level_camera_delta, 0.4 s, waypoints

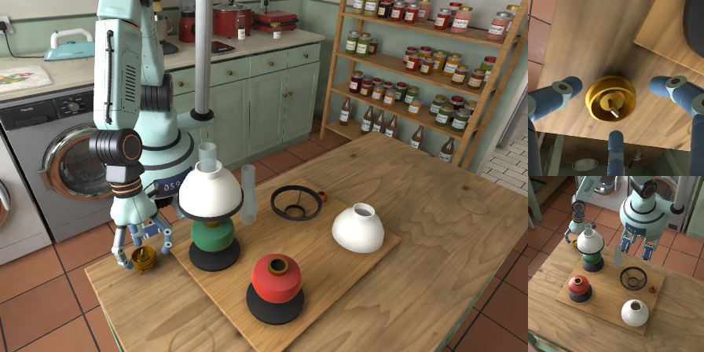R -255 585 519, 10 97 -20, 59 -22 -78, 76, tips 0 -46 147, 40 23 147, -40 23 147. Base. Camera 633, 2 58 82, 100 -4 0

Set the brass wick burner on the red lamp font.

R500506496512445515501t500501500i500500500m499501500 B500500500
